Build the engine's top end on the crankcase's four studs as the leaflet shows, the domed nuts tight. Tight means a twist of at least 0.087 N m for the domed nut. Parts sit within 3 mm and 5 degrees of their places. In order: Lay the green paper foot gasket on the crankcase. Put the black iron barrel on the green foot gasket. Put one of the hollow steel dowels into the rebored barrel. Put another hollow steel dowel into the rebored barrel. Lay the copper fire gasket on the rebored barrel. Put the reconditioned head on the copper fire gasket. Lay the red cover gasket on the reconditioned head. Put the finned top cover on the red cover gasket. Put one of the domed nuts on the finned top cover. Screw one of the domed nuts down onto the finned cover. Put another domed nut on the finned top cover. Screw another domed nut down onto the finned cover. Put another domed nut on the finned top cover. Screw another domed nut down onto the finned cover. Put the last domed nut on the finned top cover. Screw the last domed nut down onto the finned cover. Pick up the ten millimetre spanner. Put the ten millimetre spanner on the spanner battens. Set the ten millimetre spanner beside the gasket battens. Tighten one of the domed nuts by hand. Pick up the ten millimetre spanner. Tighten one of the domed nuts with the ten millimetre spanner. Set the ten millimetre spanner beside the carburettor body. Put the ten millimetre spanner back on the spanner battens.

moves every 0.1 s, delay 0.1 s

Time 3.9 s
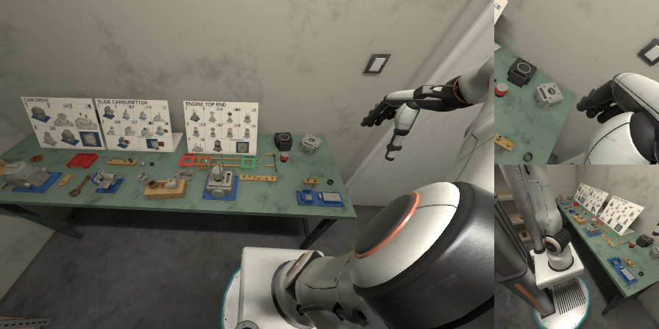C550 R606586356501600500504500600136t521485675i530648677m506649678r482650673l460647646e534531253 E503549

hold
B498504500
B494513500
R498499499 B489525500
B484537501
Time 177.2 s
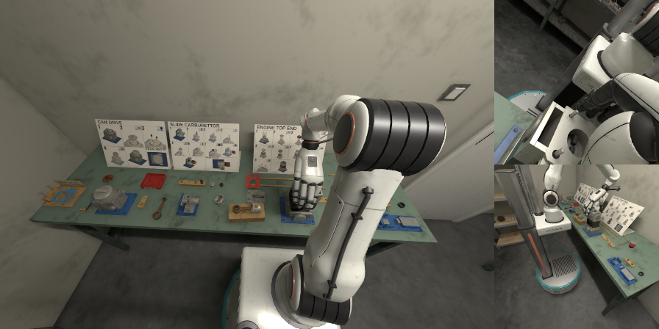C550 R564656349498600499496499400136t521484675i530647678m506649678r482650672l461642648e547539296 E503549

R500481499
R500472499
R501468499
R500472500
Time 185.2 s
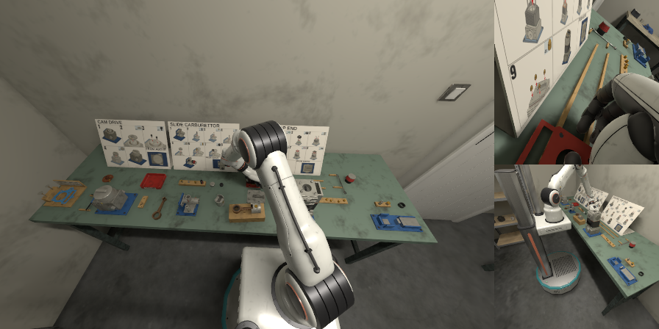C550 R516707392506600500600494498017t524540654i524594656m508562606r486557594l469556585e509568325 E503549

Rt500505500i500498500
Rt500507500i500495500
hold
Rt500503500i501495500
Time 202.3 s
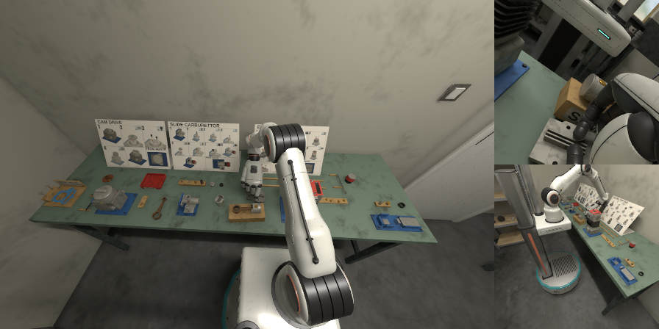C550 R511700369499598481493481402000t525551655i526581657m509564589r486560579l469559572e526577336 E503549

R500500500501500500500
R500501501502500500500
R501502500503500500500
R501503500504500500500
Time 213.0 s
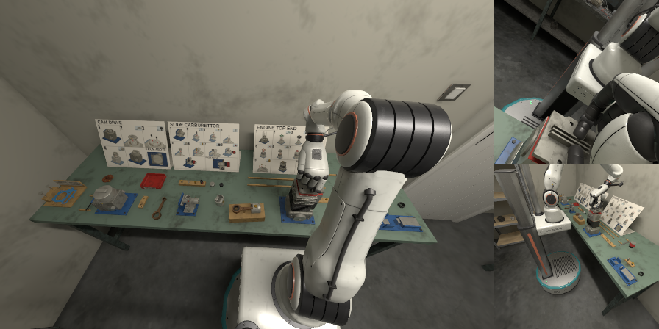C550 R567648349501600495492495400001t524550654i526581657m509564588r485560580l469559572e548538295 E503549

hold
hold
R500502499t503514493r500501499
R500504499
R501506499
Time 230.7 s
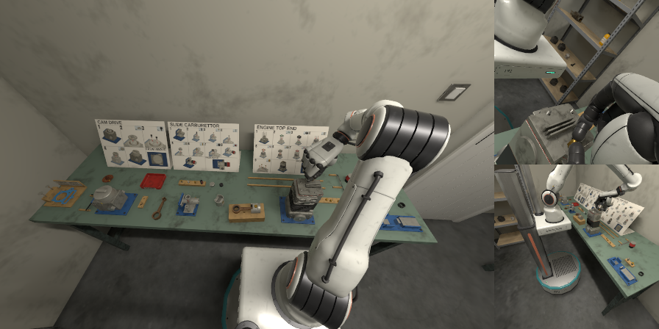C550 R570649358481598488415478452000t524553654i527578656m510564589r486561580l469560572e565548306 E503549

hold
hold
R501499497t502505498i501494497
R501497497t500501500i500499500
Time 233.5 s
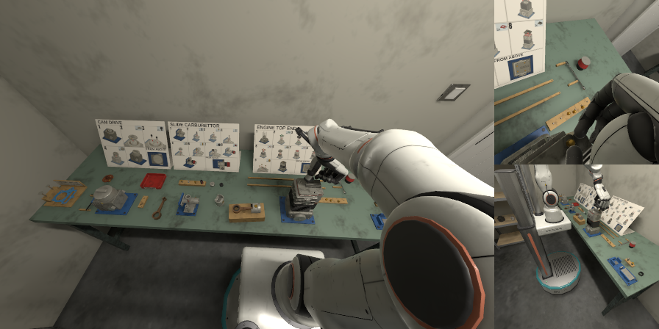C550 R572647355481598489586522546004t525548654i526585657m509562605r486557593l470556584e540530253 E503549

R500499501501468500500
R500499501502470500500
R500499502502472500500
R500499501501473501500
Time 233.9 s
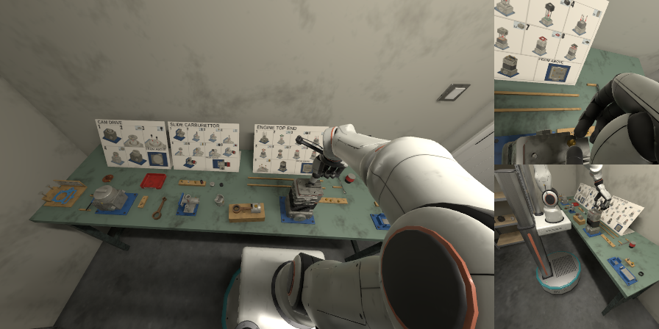C550 R572647356488597481556522580004t525548654i526585657m509562605r486557593l470556584e538531250 E503549

R500499501501473501500
R500499502501473501500
R500499502501473501500
R500500501501473501500
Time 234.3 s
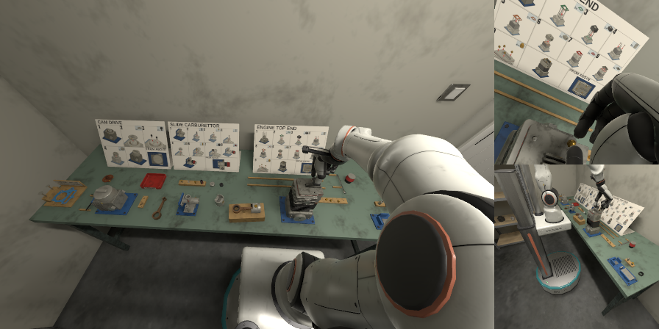C550 R572646356496597478519522596004t525548654i526585657m509562605r486557593l470556584e538531252 E503549

R499499501501472501500
R499499501501471501500
R499500501500469501500
R499500501500466502500
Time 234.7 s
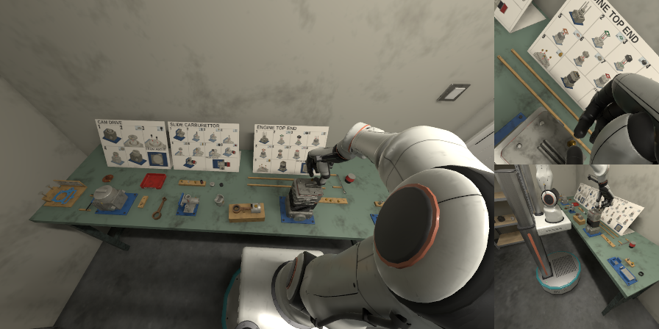C550 R572646357506598479477522595004t525548654i526585657m509562605r486557593l470556584e540530257 E503549

R498500501500464502500
R498502500501463502500
R498506500502462503500
R499507500502470504500
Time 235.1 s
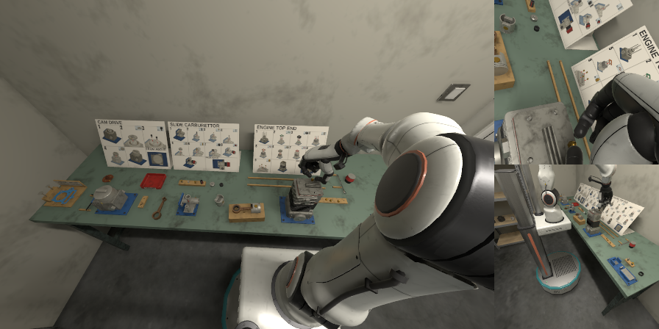C550 R572647357516598486431521569004t525548654i526585657m509562605r486557593l470556584e544531265 E503549

R500504500501485503500
R500501499500496502500
R500499499
hold
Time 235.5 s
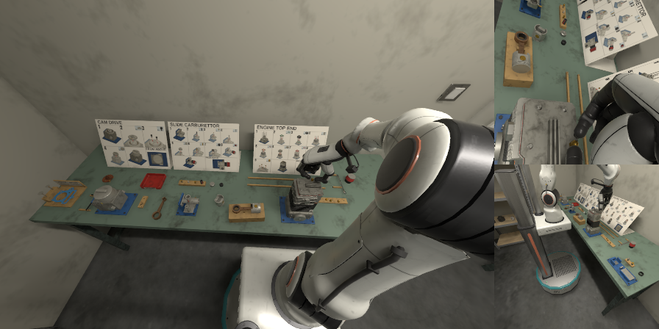C550 R572649358515598491417518553004t525548654i526585657m509562605r486557593l470556584e548531271 E503549

R500500500t500505500i500495500
R499501499
R499501499
Rt500499500i501495500
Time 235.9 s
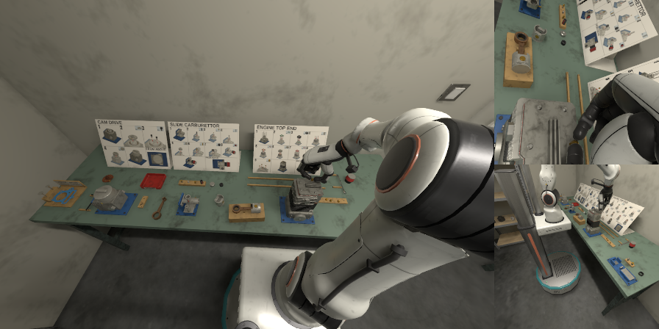C550 R572649357515598491417518553000t524552655i526581657m509562605r486557593l470556584e548531271 E503549

R500500500499501499500t500498500i501495500
Ri501495500
R500500500499507499500t500502499i500498498
R501500499499521498500t501507497i501496496m500500497r500500497l500500498
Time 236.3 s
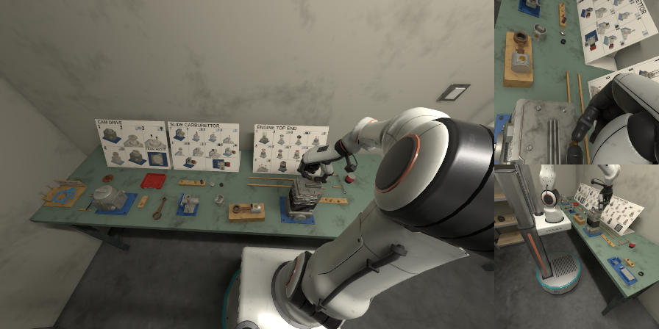C550 R572649358515598489418519555000t524550655i527578658m509562605r486557593l470556584e548531272 E503549

R502500499498533497500t501511496i501492495m500499495r500500496l501500496
R502500498499538498500t502511496i502491495r500500496
R502500498501538499500m500500495r500500496l501501496
R502500497501536499500i502490495m500500495r500500496l501501496
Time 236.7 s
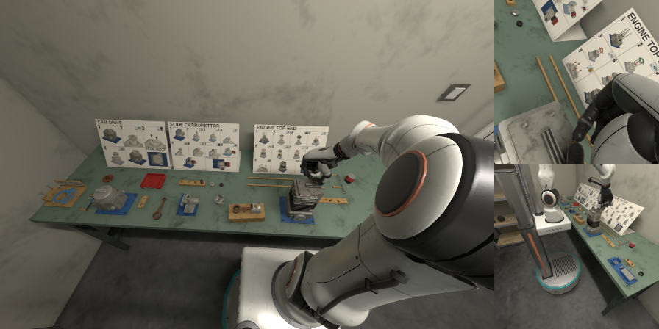C550 R572649357510598480453522586000t525553654i527579657m509561601r486557589l470556580e544531265 E503549

R501500497500533499500t501509496r500500496
R501500497500531499500m500500496r499501496l500501497
R501500497501529499500m500500496r499501496l500501497
R500500497500527498500
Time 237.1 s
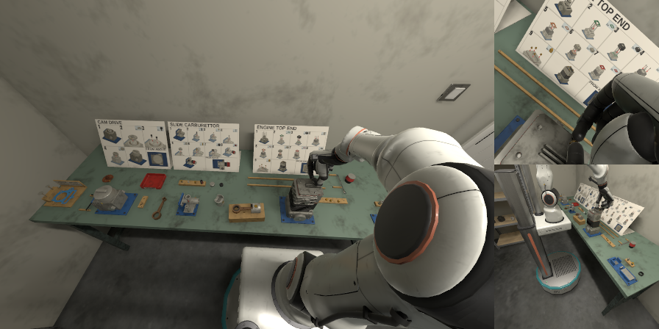C550 R572649357499598478500522598000t525553654i527579657m509562595r486558585l470557576e540530257 E503549

R500501497500526498500m500501496r500501497l500501497
R500501497500526499500
R500500497499525499500i502489494m500501497r500502498l500501498
R500501497499526499500m500502498r500502498l500501499
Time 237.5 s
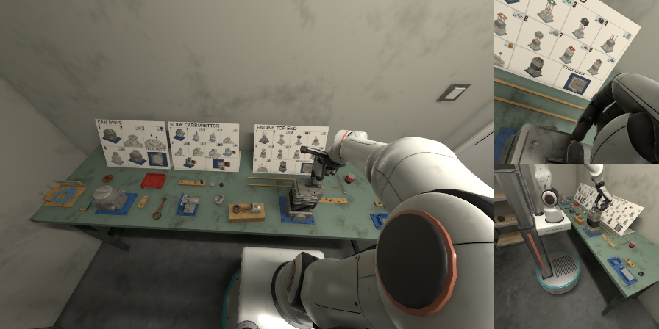C550 R572649356491598481538521590000t525553654i527579657m509563591r486559581l469559573e538531252 E503549

R500501497499527499500
R499501497499527499500
R499501497499528499500
R499501496500531499500
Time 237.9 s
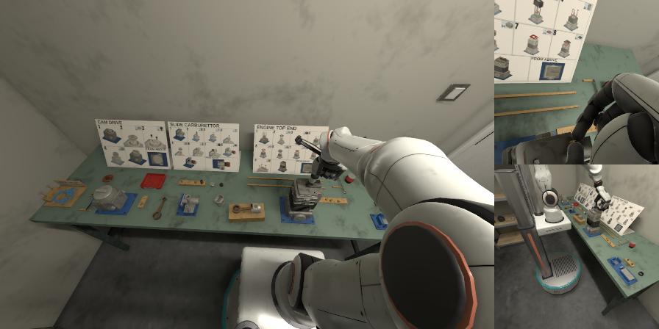C550 R572649356484598486570521568000t525553654i527579657m509564589r486560580l469559572e538531251 E503549

R499501496500533497500
R498501496500533495500
R497501497501531490500
R497502498501529486500
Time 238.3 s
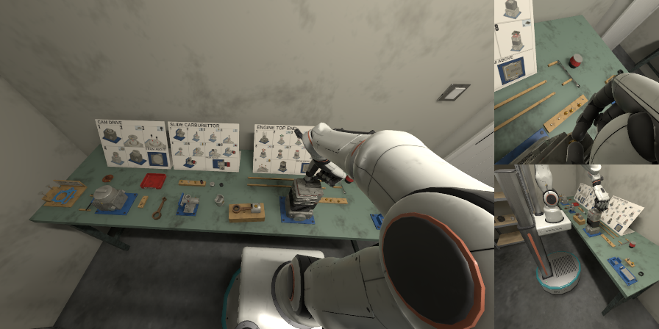C550 R572649356485599496595516527000t525554654i527579657m509564589r486560580l469559572e540530254 E503549

R496502498500530484500
R496502499498533482500
R496501500496535481500
R497501501494536483500
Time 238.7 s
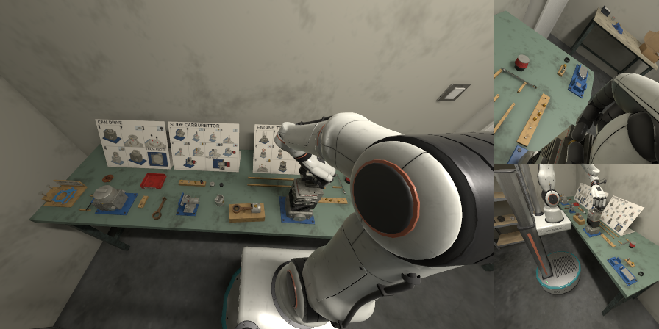C550 R571649355509600498598491480000t525553654i527578657m509564589r486560580l469559572e540531269 E503549

R498501502492537486500
R499502502492540490500
R500502502495546495500
R501502502498552498500
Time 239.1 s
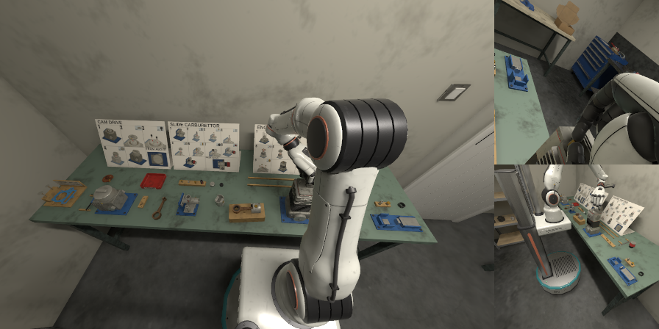C550 R571649355521596480568471433000t525553654i527578657m509564589r486560580l469559572e538539297 E503549

R502502502499554500500
R503502501499554501500
R503502501500554501500
R503502500500553501500
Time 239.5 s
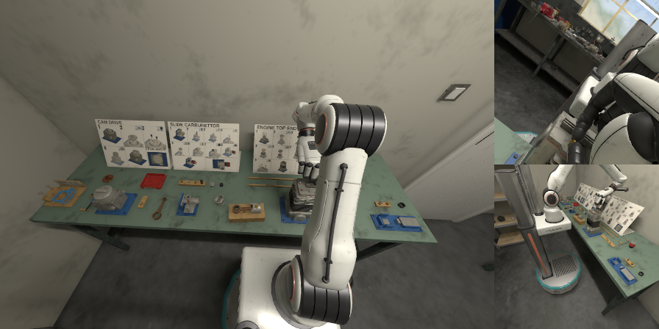C550 R570649356501595470499470405000t525553653i527578657m509564589r486560580l469559572e548551315 E503549

R503501499500551501500
R503501499501548501500
R502501498504544498500
R501501497506539495500
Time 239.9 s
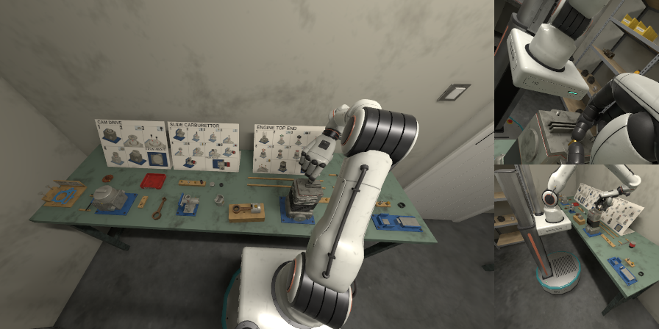C550 R570649357481596478434471431000t525553653i527578657m509564589r486560580l469559572e563553314 E503549

R500501497506528495500
R500501498504514498500
hold
hold
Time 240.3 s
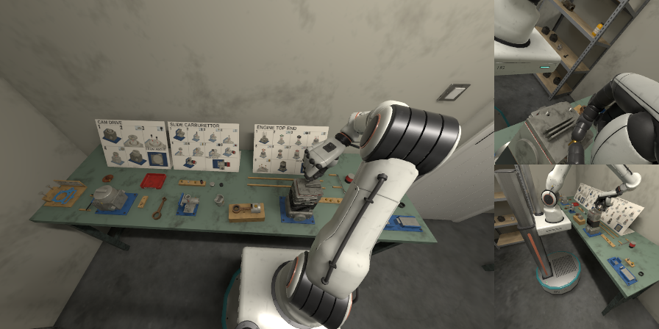C550 R570649358481598489413478455000t524553653i527578657m509564589r486560580l469559572e565546304 E503549

R500499498501500500500t501506498i500492496
R500496498t500502500i500497499
R500494499500499501500t500499500i500501500
R500493499500496501500t500499499
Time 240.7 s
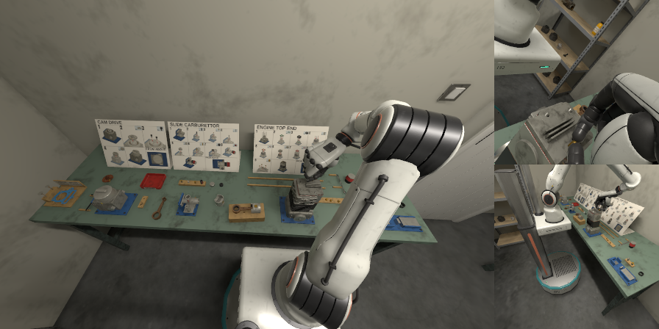C550 R570648357481598490413479455000t524552654i526577657m509564589r486560580l469559572e565546303 E503549

R500496499498484503500t500498499i500504500
R499497500496471506500t500496500i499507500m500498507r500497504l500499502
R498500501495463506500t500497501m500499508r500497509l501497508
R497501500496459502500i499504500m500499508r500497509l501498505
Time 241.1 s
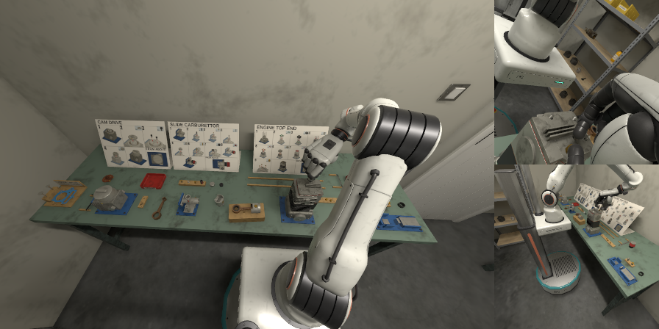C550 R570646357479596482432473432002t524550653i526583656m509563592r486558582l469559573e564549308 E503549

R496501499497456500500m500500508r500499504l501498508
R496500498499451499500m500499507r500500503l501499506
R497500497499447499500m500498506r500500503
R497499496499444498500m499500503
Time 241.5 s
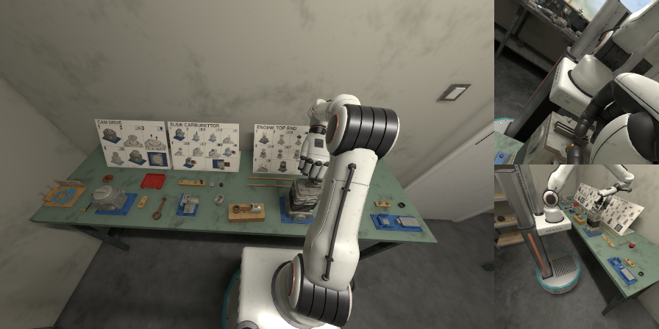C550 R570647356496596471491471405004t524549654i526585656m509562602r486557589l470556583e554552315 E503549

R498499496499444498500m500500502r500500503l500500501
R499498497499444499500
R500498497500445500500m500500501
R501499497504453505500r499500501
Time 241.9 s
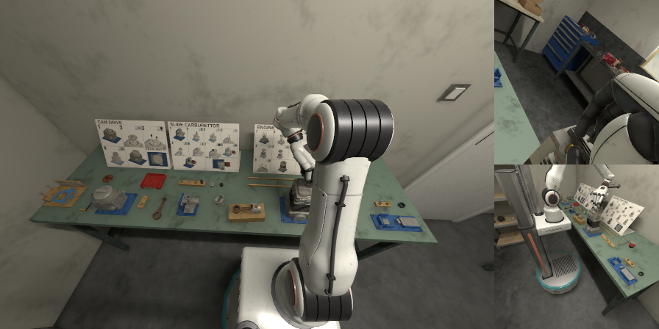C550 R571647355519595477564470429004t524549654i526585656m509562605r486557593l470556584e540543304 E503549

R502500496507461511500
R503500496507464514500
R503499497506465517500
R503498498504464521500
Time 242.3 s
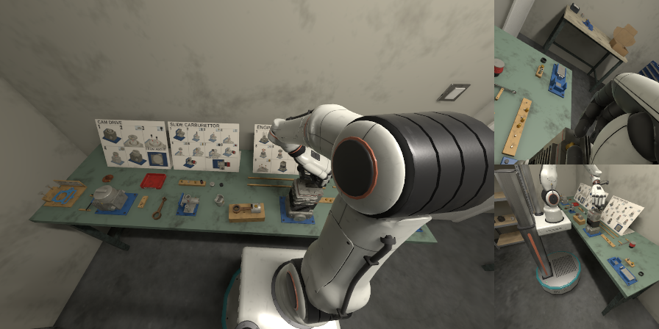C550 R571648355511599495597488478003t524549654i526585656m509562605r486557593l470556584e539532278 E503549

R504497499502465520500
R504497500500468516500
R502498501499471513500
R502498502498472510500
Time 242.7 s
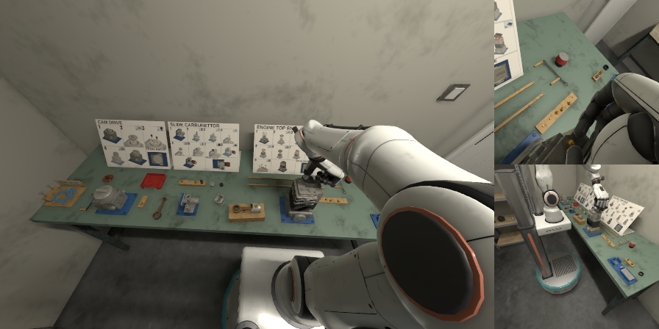C550 R571647355486599494595515527003t524549654i526585656m509562605r486557593l470556584e541530256 E503549

R502498502499470505500
R501498502501468502500
R501499501502468501500
R501499501502471500500
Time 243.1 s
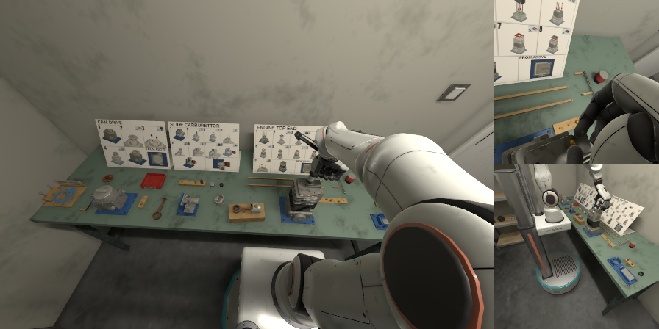C550 R572647356484597484572522566003t524549654i526585656m509562605r486557593l470556584e539531251 E503549

R501499501501472500500
R500499501501474501500
R500499501501474501500
R500499501501474501500
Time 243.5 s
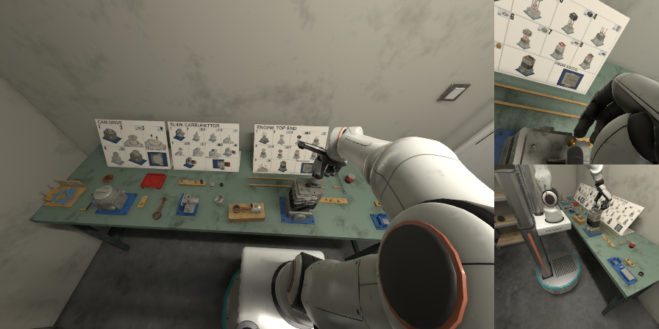C550 R572647356492597479539522589003t524549654i526585656m509562605r486557593l470556584e538531251 E503549

R499499501501473501500
R499500501501473501500
R499500501501472501500
R499499501500472501500
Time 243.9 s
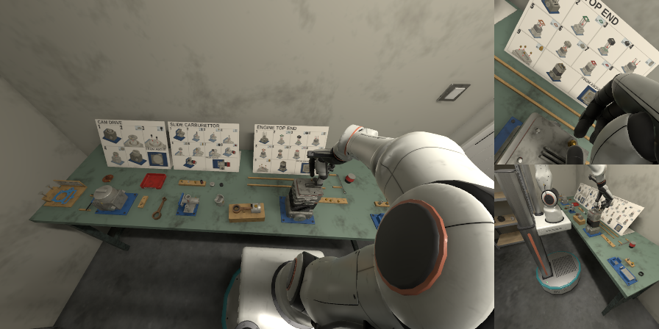C550 R572647356501598478500522598003t524549654i526585656m509562605r486557593l470556584e538530254 E503549

R499499501500469501500
R499500501500466502500
R498500501500465502500
R498502501501463502500
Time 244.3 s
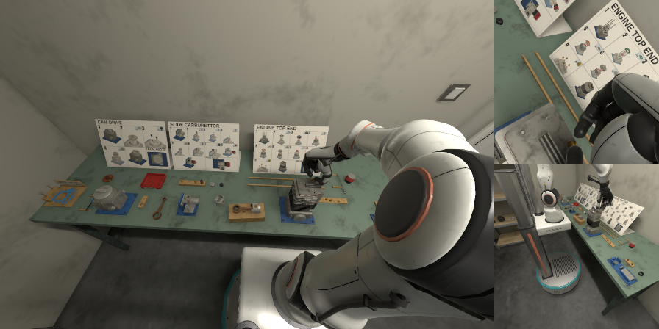C550 R572647357511598481454522586003t524549654i526585656m509562605r486557593l470556584e542530261 E503549

R498506500502462503500
R499507499502468504500
R500504499500483503500
R500501499499495502500
